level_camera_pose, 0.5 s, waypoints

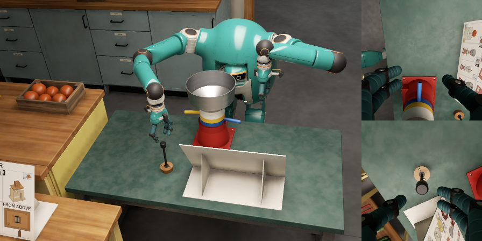R -192 1155 1423, 0 100 0, 63 0 78, 47, tips 0 -32 145, 12 31 147, -12 31 147. L 267 1066 1542, 0 100 0, -32 0 -95, 62, tips 0 40 146, 12 -39 147, -12 -39 146. Base. Camera 2101, -6 60 80, 100 9 0
R452789606500600500563500578047t500500500i500500500m500500500 L567766635500600500468500405062t500500500i500500500m500500500 B500500500

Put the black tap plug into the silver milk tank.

R452800606500600500563500578032t500507500i500491500m500491500 Lm500499500
